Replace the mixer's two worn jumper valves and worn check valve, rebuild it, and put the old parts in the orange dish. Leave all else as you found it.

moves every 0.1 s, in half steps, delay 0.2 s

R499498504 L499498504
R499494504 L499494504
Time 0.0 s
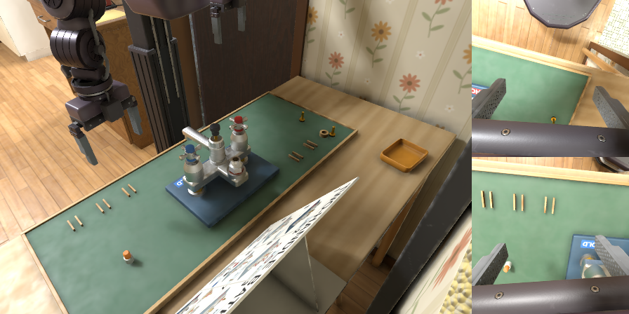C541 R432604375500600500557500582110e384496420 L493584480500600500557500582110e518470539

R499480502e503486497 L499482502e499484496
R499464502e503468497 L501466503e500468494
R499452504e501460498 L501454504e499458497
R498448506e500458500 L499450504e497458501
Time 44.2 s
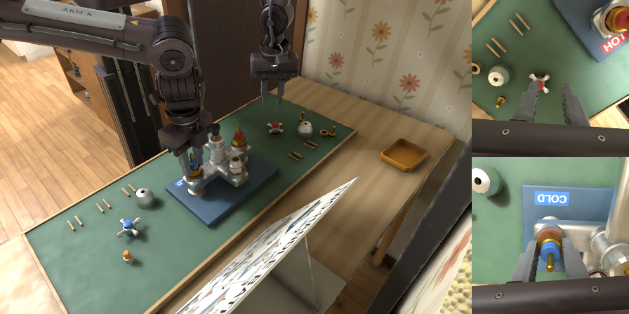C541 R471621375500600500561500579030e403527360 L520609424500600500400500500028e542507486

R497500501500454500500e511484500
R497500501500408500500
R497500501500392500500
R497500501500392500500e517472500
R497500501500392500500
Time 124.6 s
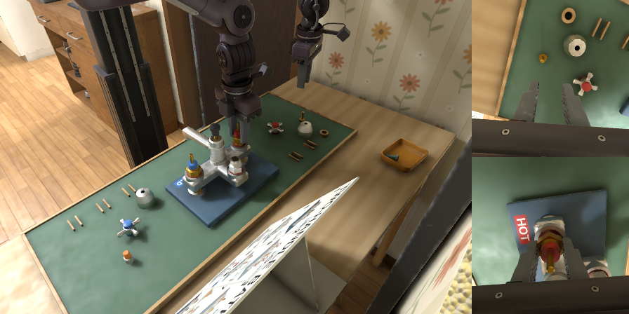C541 R498621402500600500567500426030e439509382 L545609449500600500450500414028e542504514

R497498501500500500500
hold
R496494501
R496472501
R496448499
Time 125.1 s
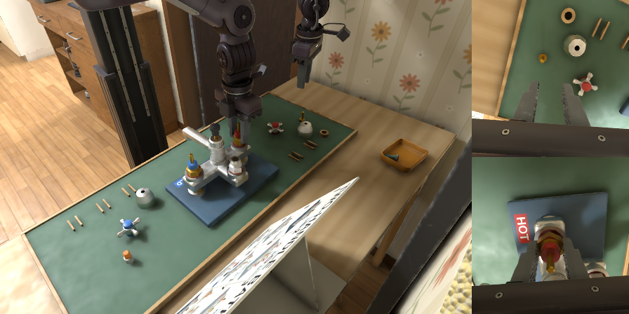C541 R498621402500600500570500429030e439509382 L545609448500600500450500414028e542504514

R493434495
R486426491 L494498498
R471420473 L480498485500492500500
R455424459 L461498465500484500500
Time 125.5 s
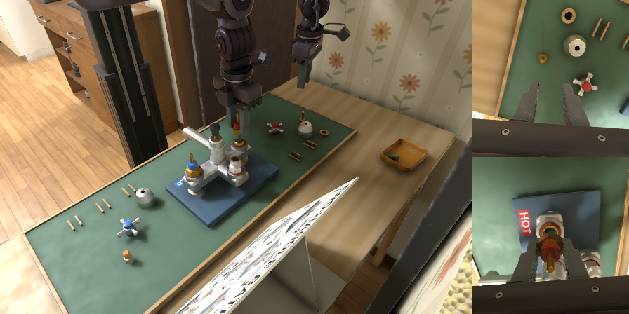C541 R497611401500600500570500429030e437503380 L545610448500600500450500414028e542504514

R440442443502500501500 L446498447501480498500
R429464431 L435498437501476498500
R424482427 L428498432500474500500
R424496427 L427500430500472500500
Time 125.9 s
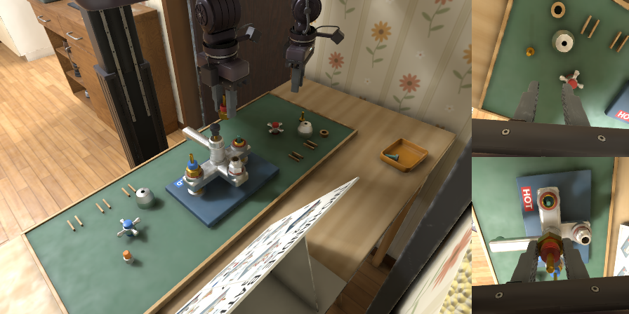C541 R489596393500600500570500429030e425491371 L538610442500600500459500409028e543505506

R425508429 L427502430500470500500e493508411
R427518430 L425502429498470499500e486510406
R428524432 L427504430498470499500e480514411
R431528436 L430506433500470500500
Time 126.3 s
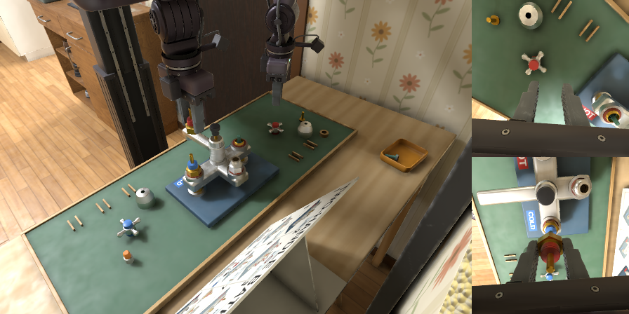C541 R472595376500600500570500429030e409488362 L522610426500600501479501402028e543507488

R440528443 L436506440500472500500
R448530450e455534482 L444508449500472500500
R457530459e463540485 L453510458497474501500
R464528470e472532490 L463512466497476501500
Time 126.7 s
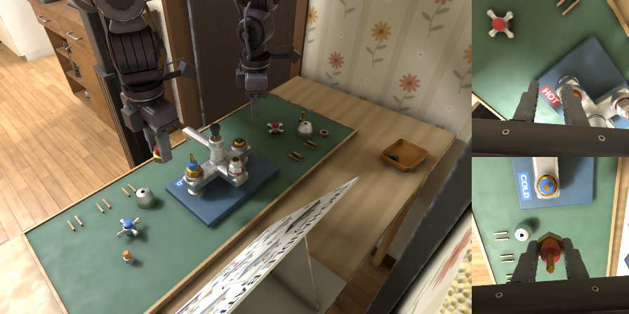C541 R459600363500600500570500429030e395490357 L508611412500600500499500400028e537510470

R477524481e481530493 L474516476500478500500
R487520489e495526496 L484516486500482500500
R493510495 L493510495498490499500
hold
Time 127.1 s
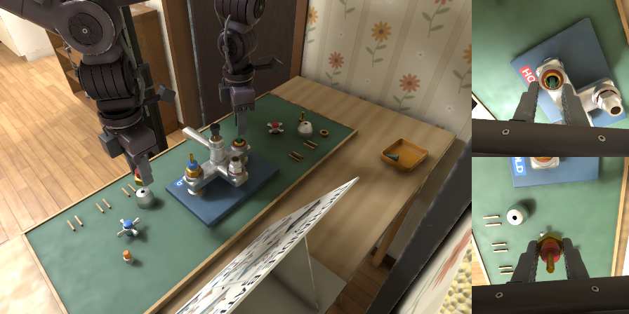C541 R450608354500600500570500429030e387498355 L498615402500600500521500402028e532515460

hold
hold
R499498502
hold
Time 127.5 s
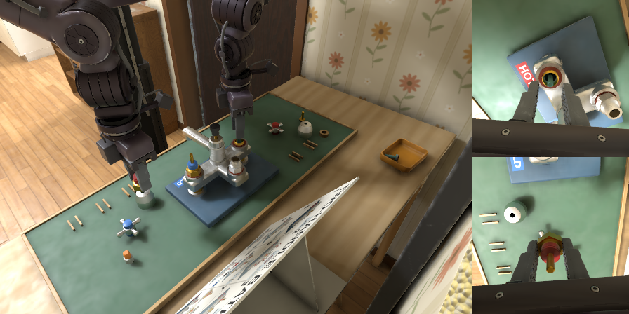C541 R449610353500600500570500429030e386499354 L497616401500600500525500403028e531516459

R501500503 L501498503
hold
L501500504
hold
hold
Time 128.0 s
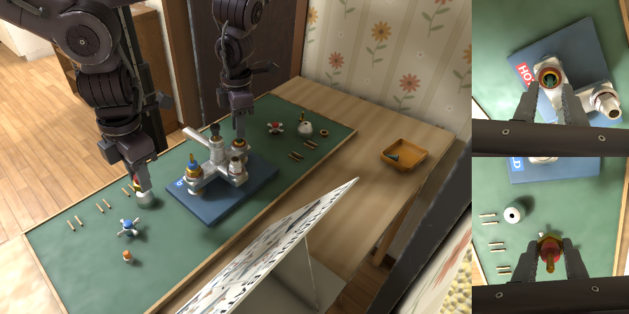C541 R449610353500600500570500429030e387499354 L497616401500600500525500403028e532515459

L499498502
L499508502
L501524503
L501528503500500500472
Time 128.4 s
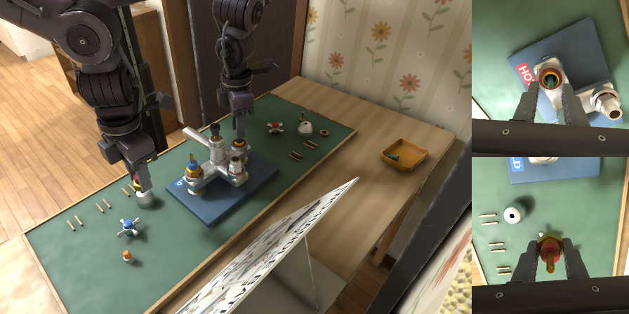C541 R449610353500600500570500429030e387499354 L498616401500600500525500403028e532516459

L499516504
L499506502
hold
hold
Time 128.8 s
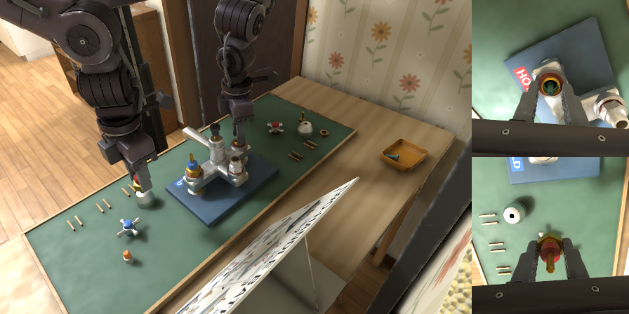C541 R449610353500600500570500429030e387499354 L498621402500600500525500403028e531518459

hold
hold
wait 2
L499474504
L505452504
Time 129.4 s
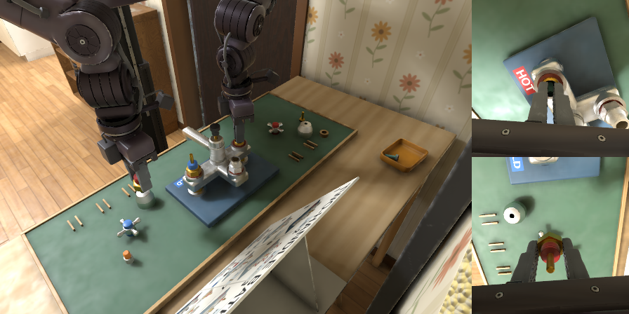C541 R449610353500600500570500429030e387499354 L498621401500600500525500403006e531518459

L533456507500504500500
L564472512502510501500
L586488513502514501500
L601500514500516500500
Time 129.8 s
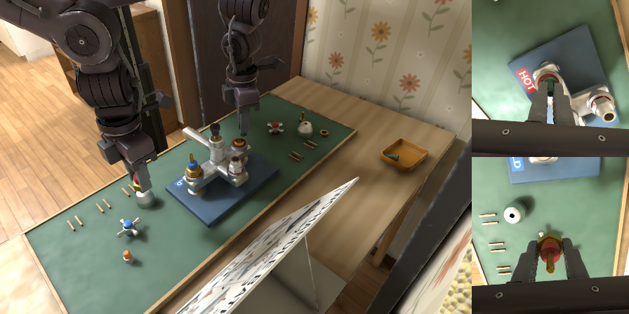C541 R449610353500600500570500429030e387499354 L501614402500600500524499403006e533514461

L603504515498518499500
L603506515498518499500e510486519
L600508516501518498500e505492510
L601508514499520496500e503496503
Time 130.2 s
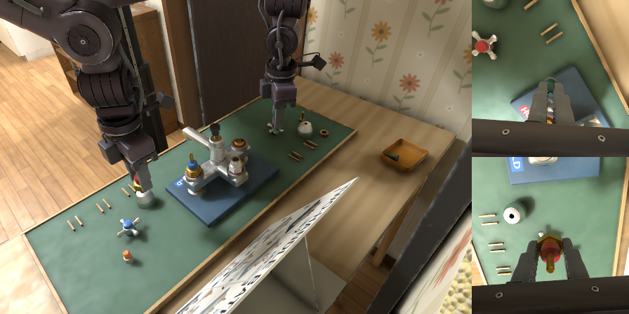C541 R449610353500600500570500429030e387499354 L522614404500600500512500401006e537512469

L601510514500520489500e501498498
R499498502 L601510514500522483500
L598512515497522478500
L598512515496522475500
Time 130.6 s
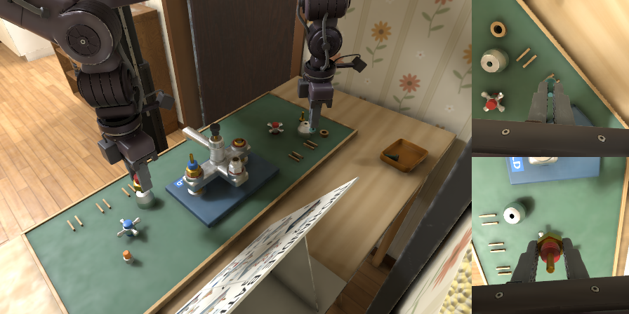C541 R449610353500600500570500429030e387499354 L548616407505600500495500400006e538509472

L600514516495522471500
L601516514493522470500e504524518
L599516514491522471500e506530525
L598516515491522471500e505530523
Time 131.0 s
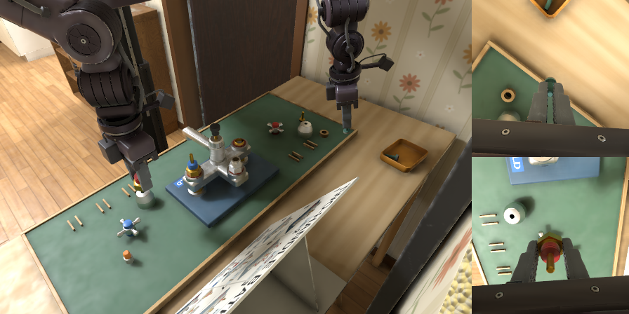C541 R449610353500600500570500429030e387499354 L571620410524597495477500403006e539510474

L597518515491522471500e502530520
L591518513490520475500e500536519
L581518511490518480500e497538516
L571518510491518484500e494534504
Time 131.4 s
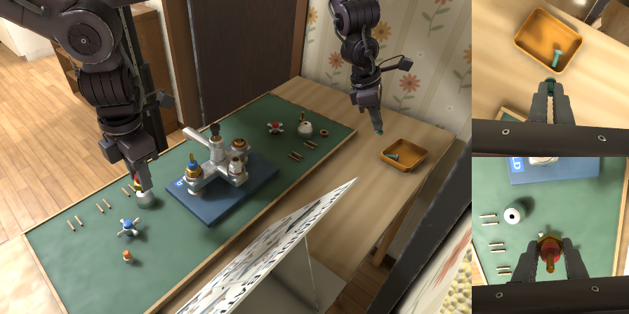C541 R449610353500600500570500429030e387499354 L591624412540591485463501407006e541516481

L559516508491518488500e493528491
L547514506494518492500
L533514503496516494500
L520514505497512497500
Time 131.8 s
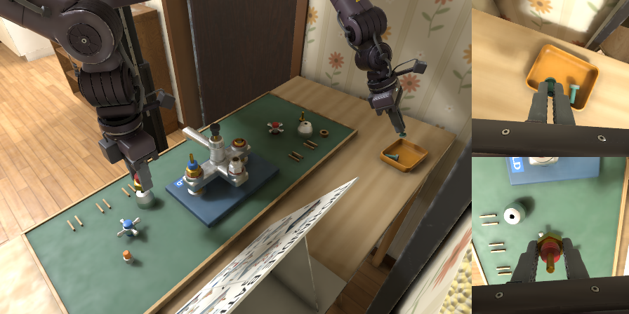C541 R450610353500600500570500429030e387499354 L609628415547584472449500414006e540522483

L507508505499506497500
hold
hold
L496496501
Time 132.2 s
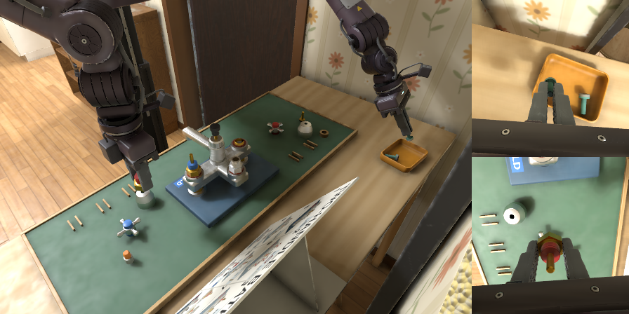C541 R450610353500600500570500429030e387499354 L614631415547582467442500418006e539527481

L496500501
L496516501
L495530502
L497532501
L497526501500502500510
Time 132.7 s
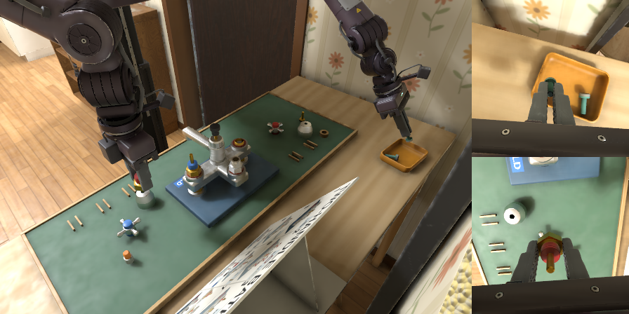C541 R449610353500600500570500429030e387499354 L613632415547582467443500418006e538528480

L495514502
L495504502
hold
hold
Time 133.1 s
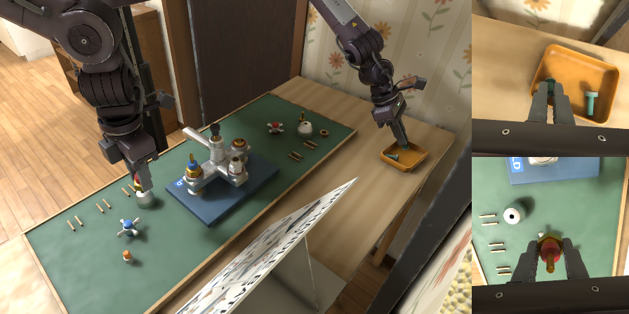C541 R450610353500600500570500429030e387499354 L613640415546582467442500419006e535535477

hold
hold
hold
hold
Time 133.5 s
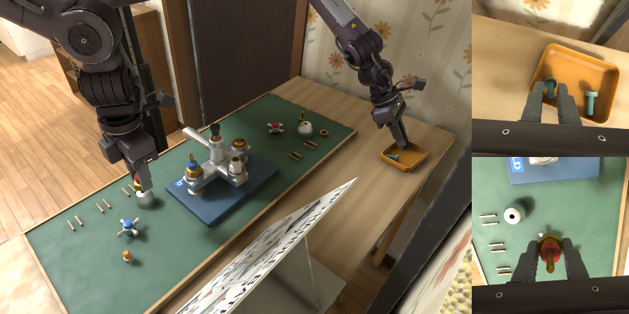C541 R449610353500600500570500429030e387499354 L613640415546582467442500419016e534535476

hold
hold
L495494502
L492494504
hold
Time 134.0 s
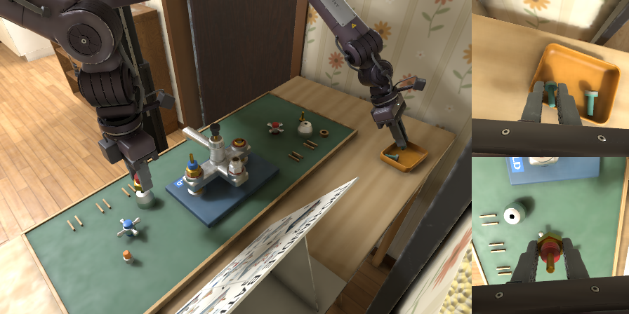C541 R449610353500600500570500429030e387499354 L613640415546582467442500419016e534535476

hold
L497494501
L496494501498500499512
L492478504500500500500
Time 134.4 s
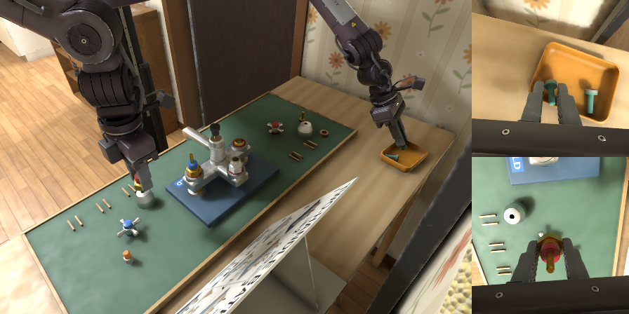C541 R449610353500600500570500429030e387499354 L613640415546582467442500419016e535534477

L486458510
L462456523502498505500e527454550
L434466538507500511500e525458562
L418474546512500515500e516458557
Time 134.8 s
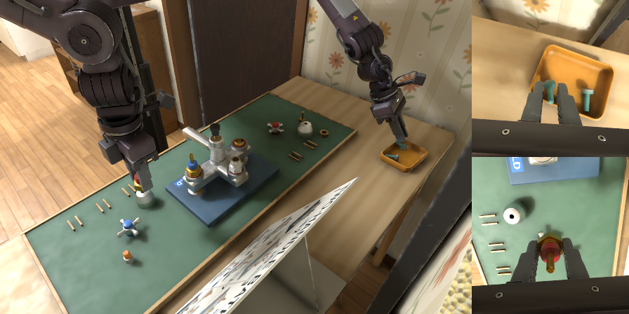C541 R449610353500600500570500429030e387499354 L612637415547582467442500419016e538529481

L411482549514500520500e510464544
L406488550515500522500e506472538
L406490552517500525500e503474527
L407494552519500526500e502482520
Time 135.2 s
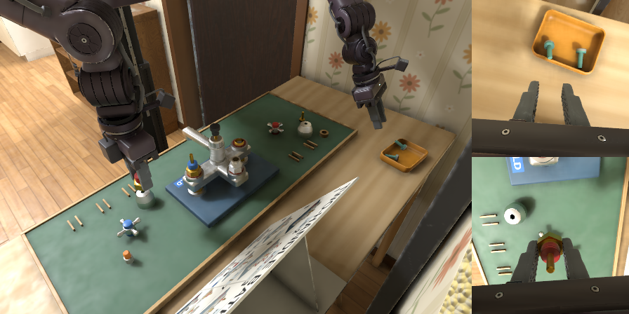C541 R449610353500600500570500429030e387499354 L595630425538589474442500418028e542519496

L407496554519500526500e501488515
L407500552517500525500
L411500549517500525500
L418504547515500522500
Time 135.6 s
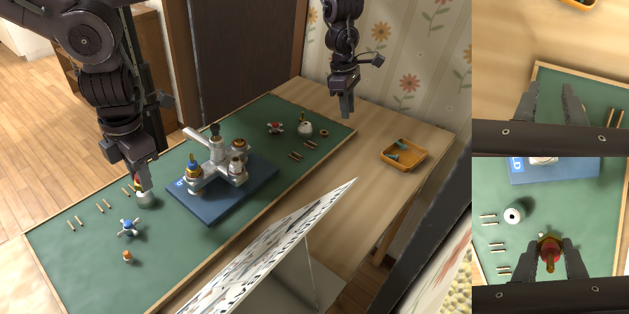C541 R449610353500600500570500429030e387500354 L575628437520597486442500419028e543514504

L427504540511498517500
L437508535509500512500
L447510530507500509500
L462514523504500506500
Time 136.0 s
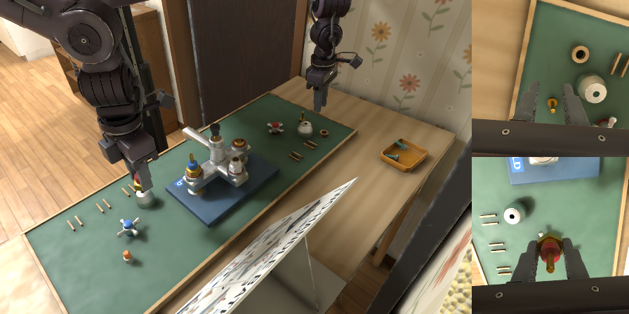C541 R449610353500600500570500429030e387499354 L557629447505600496442500418028e542513508

L474516514502500505500
L484510509
hold
hold
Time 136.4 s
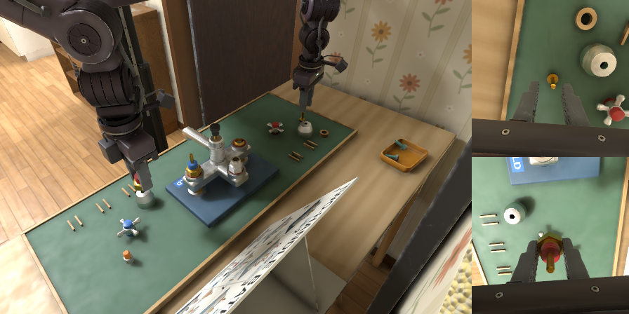C541 R449610353500600500570500429030e387499354 L549632452500600500442500418028e542514510

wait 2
L498500499
L501500498
hold
R497498501
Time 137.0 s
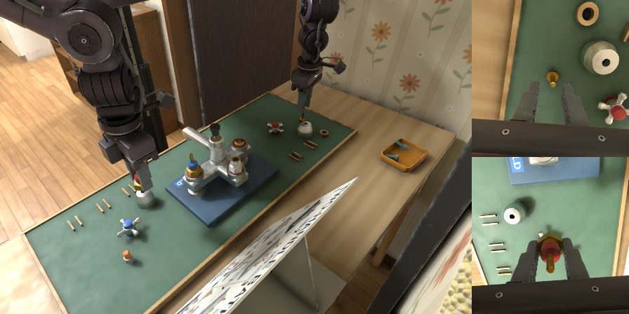C541 R449610353500600500570500429030e387499354 L548633452500600500442500418028e542515509

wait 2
L496516499
L495530496500500500472
L494524498
L496510499
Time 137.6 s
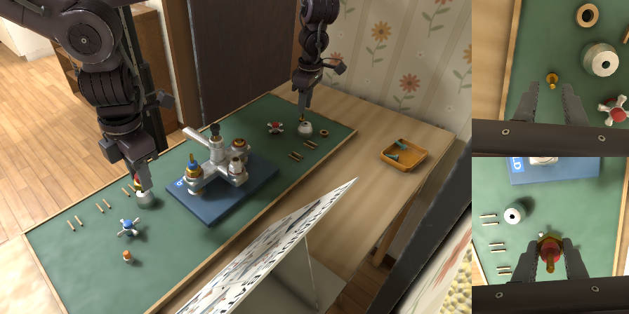C541 R449610353500600500570500429030e387499354 L549634452500600500442500418028e542516508

hold
hold
hold
hold
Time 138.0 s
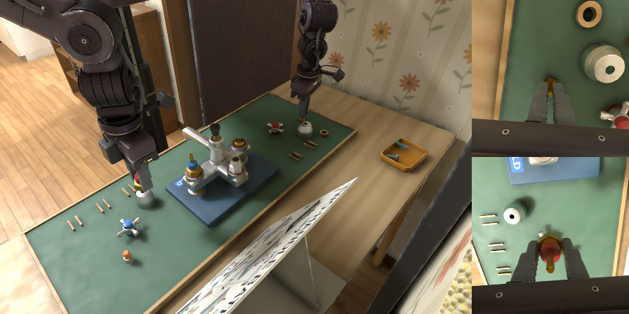C541 R449610353500600500570500429030e387499354 L548638451499600500442500418007e542517506

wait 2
L491478495
L480458485e503484492
L463454466e504482482
L448458450e504490463
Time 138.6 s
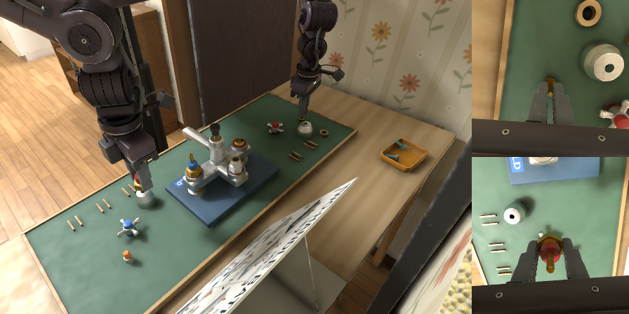C541 R450610353500600500570500429030e387499354 L548636451499600500442499418006e542517507

L436460440e503494448
L432460434
L430464433
L430466435
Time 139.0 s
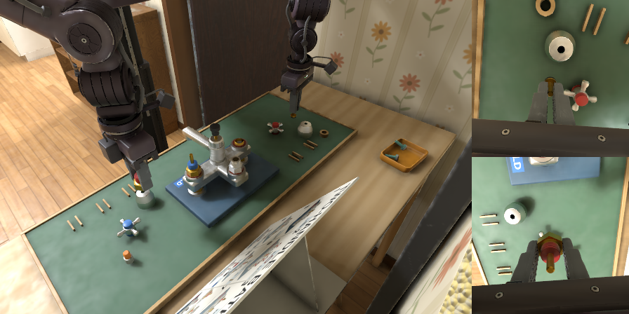C541 R449610353500600500570500429030e387499354 L537627440500600500442500418006e543513501

L428468432
L428470432
L430474433e481496415
L433478436
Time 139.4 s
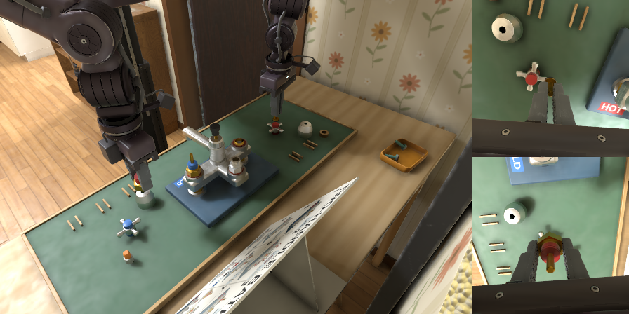C541 R449610353500600500570500429030e387499354 L522619425500600500442500418006e542513487

L440482443
L446486449
L455492459
L461496465
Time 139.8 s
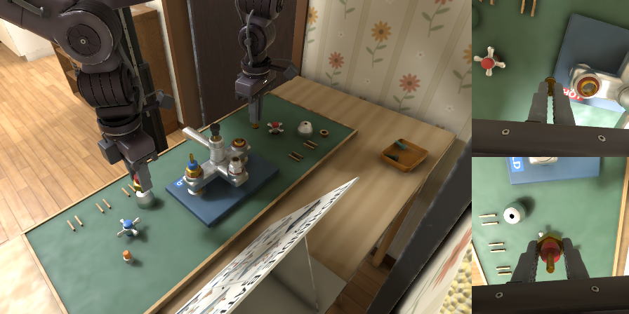C541 R449610353500600500570500429030e387500354 L507614411500600500442500418006e538513470

L470504477
L480508485
L490506492
hold
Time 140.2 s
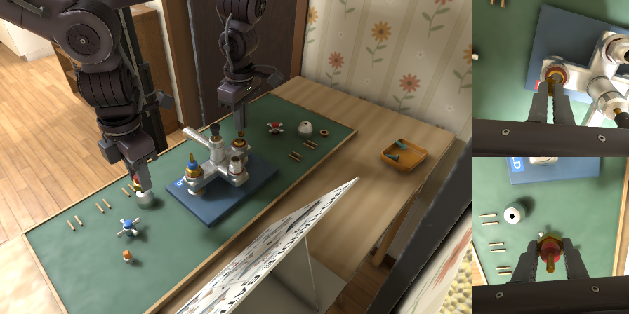C541 R449610353500600500570500429030e387500354 L499614403500600500442500418006e533515461

hold
hold
hold
hold
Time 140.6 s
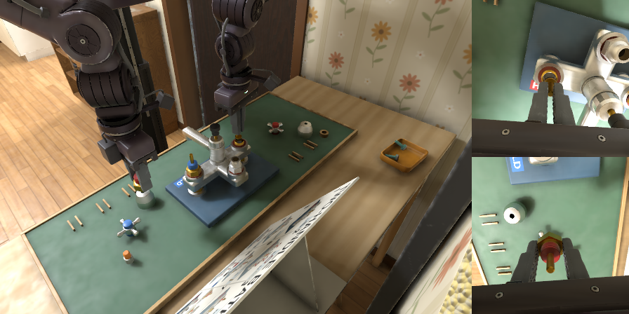C541 R449610353500600500570500429030e387500354 L497615401500600500442500418006e532515459

L501500504
L502500505
hold
hold
hold
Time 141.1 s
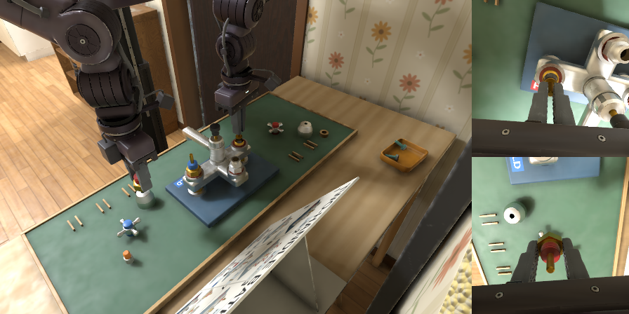C541 R449610353500600500570500429030e387500354 L498615402500600500442500418006e532515460

L499514502
L499530502
L499528502
L499520502
L499510504
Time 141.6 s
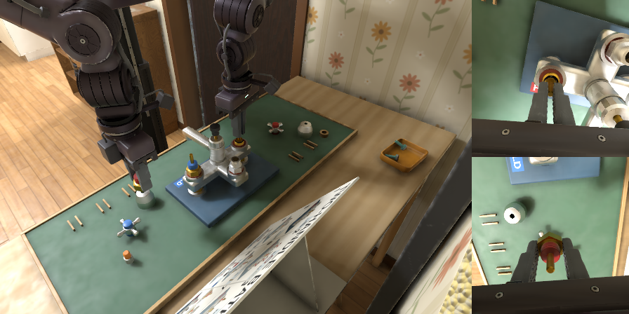C541 R449610353500600500570500429030e387500354 L498619402500600500442500418006e531517459

hold
hold
L499500502500500500522
hold
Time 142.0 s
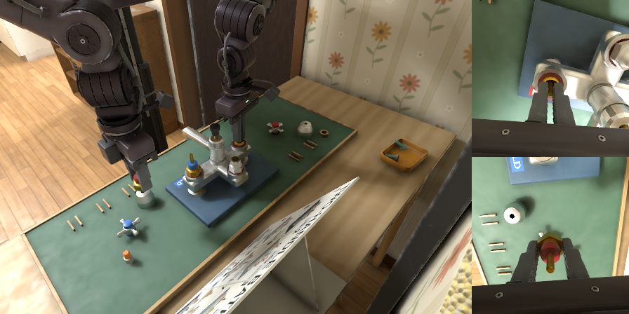C541 R449610353500600500570500429030e387500354 L498621402500600500442500418006e531519459

hold
hold
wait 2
R507490511500496500500 L502486505500500500504
R521474524500488500500 L506462508
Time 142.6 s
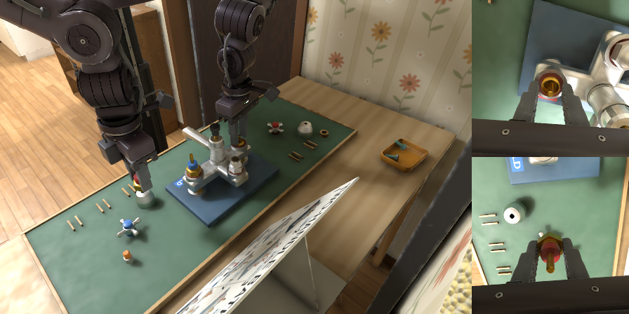C541 R449610353500600500570500429030e387500354 L498622402500600500442500419028e531519459

R539464541500480500500 L521454524
R550460556500476500500 L545464552
R563460567500474500500 L567476570e536476574
R570460573500472500500 L575482577e533474581
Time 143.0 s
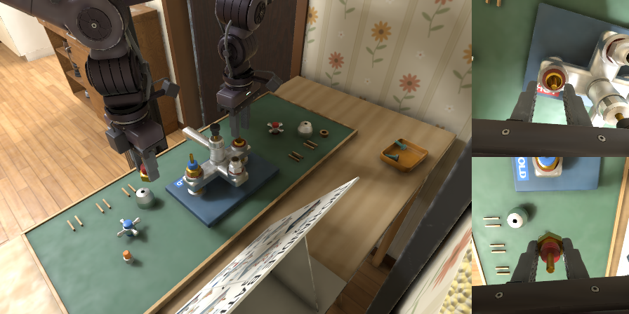C541 R454605357500600500576500435030e390497355 L500615404500600500442500419032e533515462

R571466576500470500500 L576488580
R571474576500468500500 L574492579
R573478574500468500500 L573492576
R572488574500468500500 L572492574
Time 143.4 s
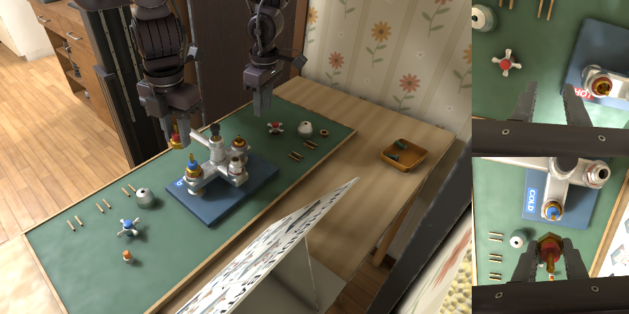C541 R469597373500600500588500453030e404493359 L516611420500600500442500419032e541510482

R569502575501468498500 L567494570
R568518573501468498500 L560496564
R557534560501470498500 L551496554
R544548545499470497500 L542496544e498492537
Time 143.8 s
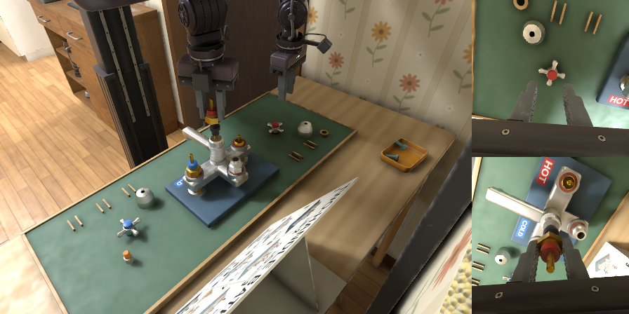C541 R484595387499600500596501474030e422493368 L530610434499600500442499419032e543508502

R526554528499472497500 L532496537
R513554517501474498500 L524498528
R506546508500476500500 L515498518
R501536504500478500500
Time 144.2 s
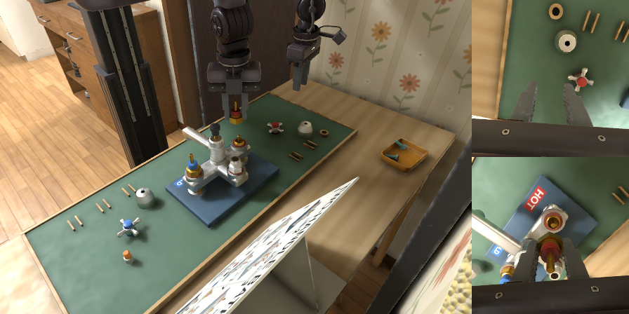C541 R496604400500600500600500497030e435499378 L542610446499600500442499419032e542507513

R499522502501484498500 L499498504
R496510501
hold
hold
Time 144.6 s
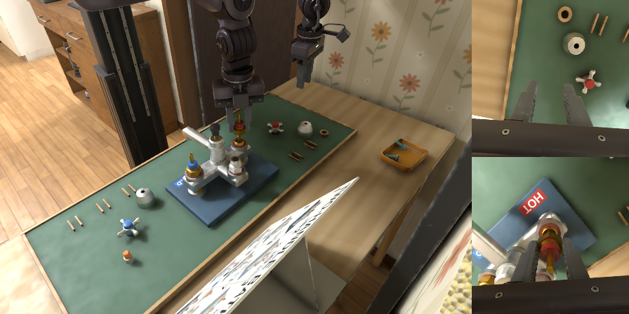C541 R498614402500600500599500516030e438504381 L545610449499600500442500419032e541507515

hold
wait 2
R496496499 L496498499
L494498498
hold
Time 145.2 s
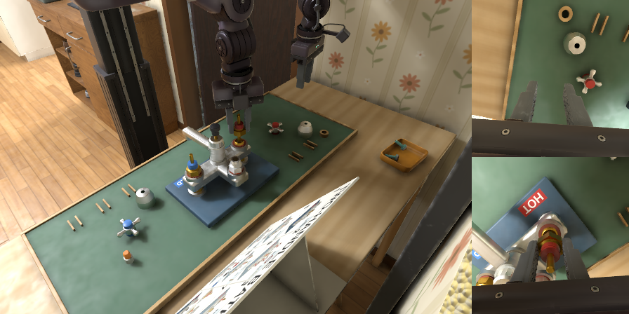C541 R498614402500600500599500516030e438504381 L545610449500600500442500419032e541507515

hold
hold
R496516501
R496534501
R497534501
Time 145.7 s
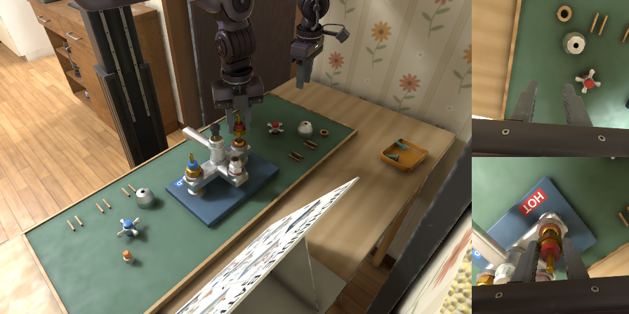C541 R498614401500600500599500516030e438504381 L545610449500600500442500419032e542507515

R497522501
R496510501
hold
L498498499
